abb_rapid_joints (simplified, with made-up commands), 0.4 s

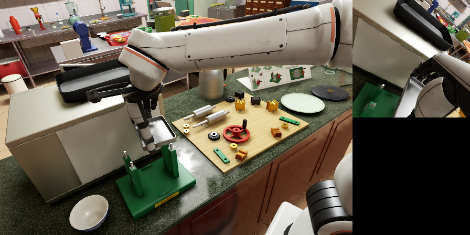R joints -25 -8 105 -52 73 39, 552 126 246, -1 -1 -100, 90 -43 0, 126, tips 21 -8 177, 30 139 178, 6 139 178, -18 139 173, -39 146 146. Torso joints 354. Base. Camera 124 412 626, 58 -59 -56, -75 -66 -9
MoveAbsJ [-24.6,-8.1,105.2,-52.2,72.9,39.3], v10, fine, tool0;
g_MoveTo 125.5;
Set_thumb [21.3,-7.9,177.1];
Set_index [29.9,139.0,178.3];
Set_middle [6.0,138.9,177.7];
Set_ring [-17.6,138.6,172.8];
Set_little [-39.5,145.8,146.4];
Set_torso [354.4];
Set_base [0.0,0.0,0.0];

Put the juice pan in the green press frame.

MoveAbsJ [-24.7,-7.4,107.7,-46.3,63.0,36.3], v100, fine, tool0;
g_MoveTo 110.9;
Set_thumb [20.9,13.3,180.2];
Set_index [29.9,126.6,180.2];
Set_middle [5.7,131.8,178.2];
Set_ring [-17.0,135.4,173.0];
Set_little [-39.5,146.0,146.3];
Set_base [0.0,-0.1,0.0];
